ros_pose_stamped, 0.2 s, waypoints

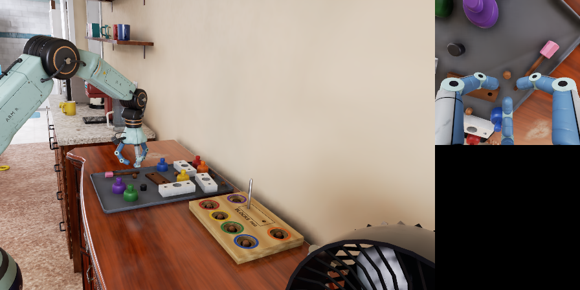R 399 420 1019, 0 -1 -100, -22 98 -1, 32, tips 0 -24 133, 21 12 133, -21 12 133. Base. Camera 342 -771 1480, 29 91 -30, 96 -28 6
pose: {position: {x: 0.3989, y: 0.4195, z: 1.0193}, orientation: {x: 0.110, y: -0.994, z: 0.003, w: 0.001}}
gripper: {position: 0.0322}
thumb: {thumb_x: 0.0000, thumb_y: -0.0240, thumb_z: 0.1330}
index: {index_x: 0.0209, index_y: 0.0123, index_z: 0.1325}
middle: {middle_x: -0.0208, middle_y: 0.0120, middle_z: 0.1327}
base: {forward: 0.0000, left: 0.0000, turn_left: 0.000}

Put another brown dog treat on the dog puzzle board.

pose: {position: {x: 0.3991, y: 0.4191, z: 0.9978}, orientation: {x: 0.107, y: -0.994, z: 0.002, w: 0.004}}
gripper: {position: 0.0321}
thumb: {thumb_x: 0.0000, thumb_y: -0.0241, thumb_z: 0.1329}
index: {index_x: 0.0210, index_y: 0.0125, index_z: 0.1325}
middle: {middle_x: -0.0201, middle_y: 0.0116, middle_z: 0.1327}
base: {forward: 0.0002, left: 0.0003, turn_left: 0.000}
